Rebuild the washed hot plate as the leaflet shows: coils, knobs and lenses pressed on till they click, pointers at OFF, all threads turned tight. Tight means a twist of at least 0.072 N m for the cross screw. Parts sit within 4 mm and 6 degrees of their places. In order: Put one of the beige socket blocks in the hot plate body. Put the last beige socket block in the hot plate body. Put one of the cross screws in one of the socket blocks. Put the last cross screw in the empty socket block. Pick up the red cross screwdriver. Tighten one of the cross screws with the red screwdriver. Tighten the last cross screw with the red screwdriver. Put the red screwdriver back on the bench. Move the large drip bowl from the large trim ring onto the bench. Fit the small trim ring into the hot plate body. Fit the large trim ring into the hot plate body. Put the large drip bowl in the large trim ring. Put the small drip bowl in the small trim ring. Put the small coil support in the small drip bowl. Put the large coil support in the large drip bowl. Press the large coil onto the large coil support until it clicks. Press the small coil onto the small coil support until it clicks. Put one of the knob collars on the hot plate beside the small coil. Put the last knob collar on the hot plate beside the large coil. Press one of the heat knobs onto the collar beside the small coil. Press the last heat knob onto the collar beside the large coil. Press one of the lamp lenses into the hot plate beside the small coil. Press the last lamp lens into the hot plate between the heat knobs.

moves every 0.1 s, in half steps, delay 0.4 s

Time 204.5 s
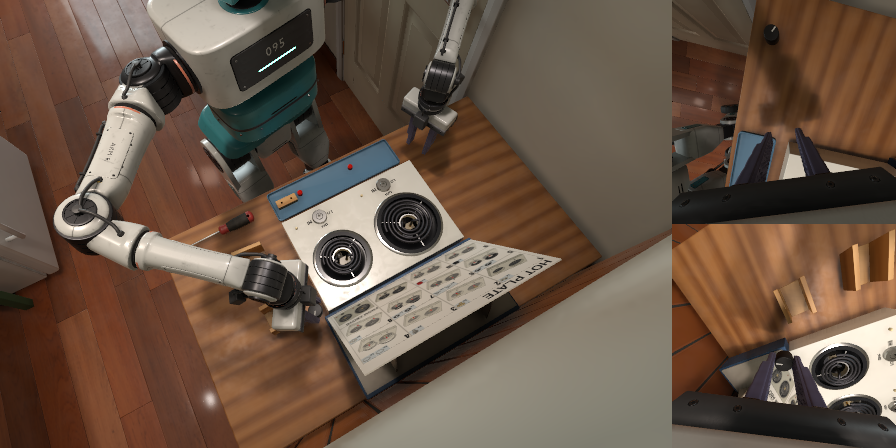C568 R489722290524597498502501600032e401650310 L559739407500600500578500438042e575653476

R501516608502476500500 L567524575502476500500
R502520606502476500500 L565524574500476498500
R500524606502476500500e524498497 L560522569500474498500
R500528602502476500500 L544516552500476500500
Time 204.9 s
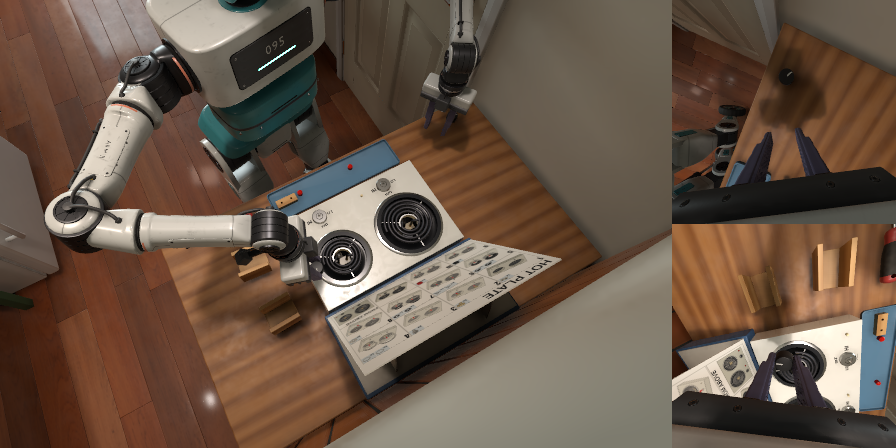C568 R489723314524597503485501599032e398648310 L573744424500600500588500453042e570655495

R502530594502476498500 L530510532502482500500
R501528571503478497500 L516506515502490500500
R500520545502482500500 L505502505
R498512521502488500500
